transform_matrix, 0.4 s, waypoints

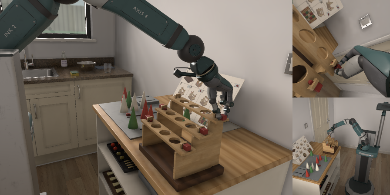R -122 -660 230, -27 -5 -96, 6 -100 4, 5, tips 15 32 124, 16 60 126, 7 45 63. Base. Camera -582 -183 473, 87 -39 -31, -40 -91 4
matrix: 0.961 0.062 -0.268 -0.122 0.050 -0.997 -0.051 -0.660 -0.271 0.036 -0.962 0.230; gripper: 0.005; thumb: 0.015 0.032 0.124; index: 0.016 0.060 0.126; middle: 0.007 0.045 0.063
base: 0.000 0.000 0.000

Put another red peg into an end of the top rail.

matrix: 0.959 0.062 -0.278 -0.132 0.051 -0.997 -0.050 -0.661 -0.280 0.034 -0.959 0.229; gripper: 0.000; thumb: 0.018 0.044 0.120; index: 0.018 0.047 0.121
